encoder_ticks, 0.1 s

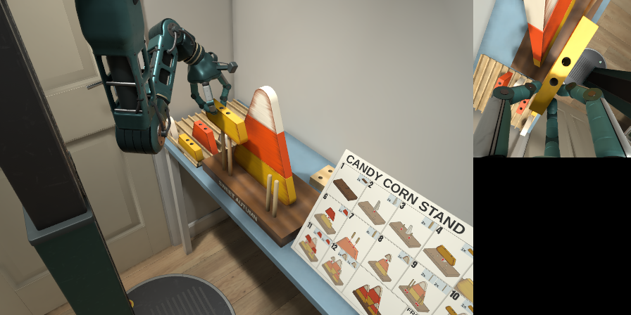R joints -51 -6 130 -38 -93 -150, 327 151 260, 12 -17 -98, -99 -8 -11, 24, tips 0 -28 153, 14 8 149, -14 8 149. Torso joints 827. Base. Camera -55 -629 780, 39 67 -63, 86 -51 -2
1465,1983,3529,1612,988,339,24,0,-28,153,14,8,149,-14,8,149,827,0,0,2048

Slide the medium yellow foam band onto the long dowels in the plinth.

1467,1964,3485,1616,1036,374,9,0,-18,149,11,7,148,-11,7,148,827,0,0,2048
